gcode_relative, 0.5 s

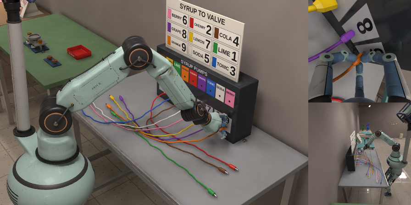R 648 -231 71, 75 -1 -66, 33 -86 39, 13, tips 0 -17 132, 10 5 131, -13 7 132. Base. Camera -476 -1204 1101, 52 68 -52, 79 -61 0

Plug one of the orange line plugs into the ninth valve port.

G91 G1 X5.1 Y-0.5 Z1.1 A0.2 B-4.1 C-0.1 S0.0
M100 (thumb) 0.0 -0.5 1.1
M100 (index) 2.1 1.2 1.8
